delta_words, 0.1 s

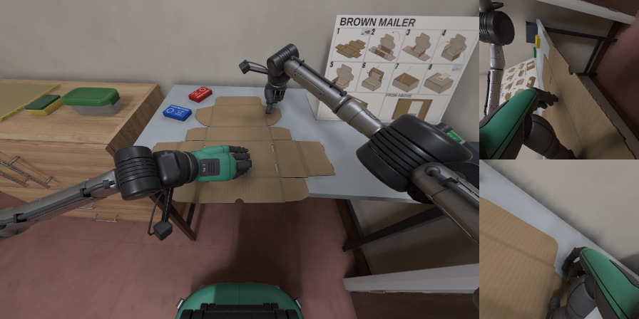R 110 359 550, -2 100 -8, 16 8 98, 30, tips 16 16 107, 16 78 108, 6 44 74, -10 40 66, -22 39 60. L -41 344 256, 2 73 69, -100 3 0, 96, tips 15 13 123, 20 -107 124, 4 -107 125, -12 -108 121, -28 -105 102. Base. Head 0 34. Camera 358, 0 77 63, 100 0 0

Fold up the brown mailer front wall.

R down 2 near 5 tipnear 1 cw 1t500500500i500501501m500500501r500500500l500500500 L down 13 tipnear 1 tipleft 2 close 6t506497502i515503501m500501500r500500500l500499499 B500500500
